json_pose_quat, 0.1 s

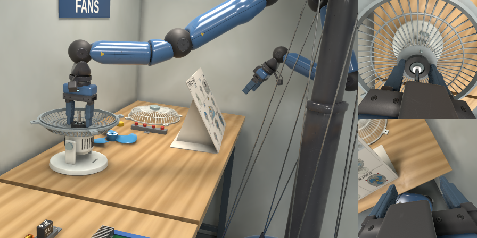R 335 -151 1026, 54 14 -83, 25 -97 0, 94. L 338 784 1000, 0 0 -100, -83 -56 0, 53. Base. Camera -727 1434 1376, 67 -69 -27, -70 -71 8
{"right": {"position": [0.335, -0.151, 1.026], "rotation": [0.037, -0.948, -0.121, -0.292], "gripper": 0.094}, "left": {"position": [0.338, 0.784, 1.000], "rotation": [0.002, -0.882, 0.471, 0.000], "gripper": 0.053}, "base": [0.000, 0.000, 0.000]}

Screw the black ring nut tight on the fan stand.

{"left": {"rotation": [0.001, -0.748, 0.664, -0.001], "gripper": 0.036}}
